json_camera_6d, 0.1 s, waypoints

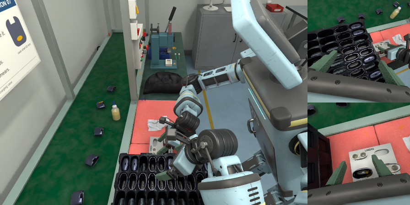R 30 208 952, -56 62 55, 5 -64 77, 67. L 51 188 629, -47 44 77, 54 -54 64, 110. Base. Camera 864, -2 -77 -64
{"right": {"position": [0.030, 0.208, 0.952], "rotation": [-0.827, -0.459, -0.324, 0.051, -0.636, 0.770], "gripper": 0.067}, "left": {"position": [0.051, 0.188, 0.629], "rotation": [-0.697, -0.717, -0.018, 0.542, -0.544, 0.641], "gripper": 0.110}, "base": [0.000, 0.000, 0.000]}

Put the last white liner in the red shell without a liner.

{"right": {"position": [0.007, 0.233, 0.975], "rotation": [-0.826, -0.465, -0.319, 0.059, -0.633, 0.772], "gripper": 0.065}, "left": {"position": [0.051, 0.188, 0.629], "rotation": [-0.699, -0.715, -0.022, 0.540, -0.548, 0.640], "gripper": 0.110}, "base": [0.000, 0.001, 0.000]}
